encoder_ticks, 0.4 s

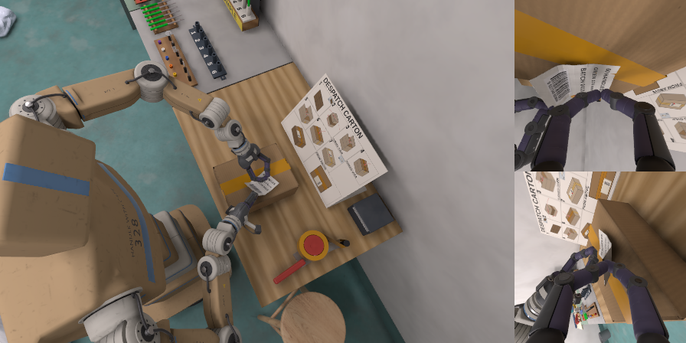R joints 24 29 -67 118 22 -54 -150, 447 -72 162, 79 39 -48, -42 -21 -88, 0, tips 0 4 140, 0 10 148. L joints 78 11 -99 69 -34 -1 -10, 517 -26 139, 28 -61 -74, 90 43 0, 0, tips 0 9 143, 0 -6 142. Torso joints 535. Base. Camera 274 -295 1133, 21 28 -94, 86 -51 4
2319,2379,1289,3386,2295,1436,341,0,0,4,140,0,10,148,2939,2179,927,2835,1665,2039,1930,0,0,9,143,0,-6,142,535,0,0,2048

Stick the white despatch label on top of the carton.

2316,2378,1285,3379,2303,1445,336,0,0,23,126,0,-37,109,2908,2169,921,2813,1693,2015,1924,14,0,16,146,0,-15,146,535,0,0,2048
